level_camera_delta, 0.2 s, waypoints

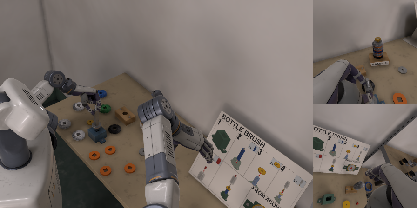R 119 903 822, 0 100 0, 99 0 12, 96, tips 15 -12 123, 21 106 124, 4 106 125, -13 107 122, -28 104 102. L -226 1163 1305, 34 88 -34, -77 5 -64, 4, tips 16 -32 124, 17 -58 125, 7 -45 63, -10 -43 56, -22 -41 51. Base. Camera 2116, 2 65 76, 100 -3 0

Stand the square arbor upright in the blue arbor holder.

R499500500 L498504500500500500496t502488496i501510497m500500501r500500500l500500500 B500500500
